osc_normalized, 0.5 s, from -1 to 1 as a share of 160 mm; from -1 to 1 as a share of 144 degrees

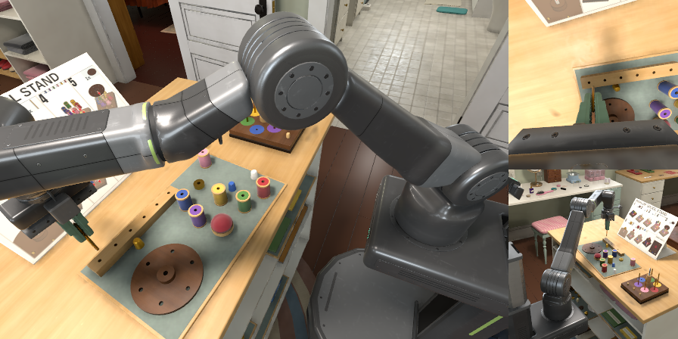R 648 389 122, 0 0 -100, -18 -98 0, 5. Base. Camera 226 498 541, 34 -62 -71, -90 -42 -6

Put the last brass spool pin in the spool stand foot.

[-0.160, -0.657, 0.107, 0.000, 0.000, 0.000, 1.00, 0.000, 0.000, 0.000]
